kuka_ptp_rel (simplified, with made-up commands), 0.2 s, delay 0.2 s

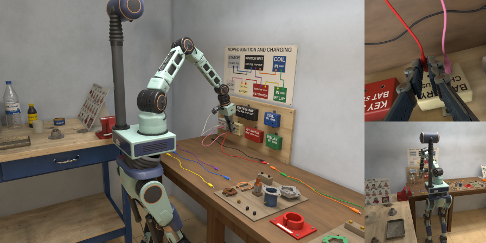R joints -29 42 -23 100 26 23 -8, 623 106 107, 34 0 -94, 0 100 0, 11. Torso joints 406. Base. Camera -521 -1186 599, 50 83 -25, 86 -52 0

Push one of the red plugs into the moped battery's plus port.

PTP_REL {A1 0.25, A2 0.83, A3 -0.03, A4 -1.44, A5 -0.06, A6 0.70, A7 0.20}
GRIP(6.3)
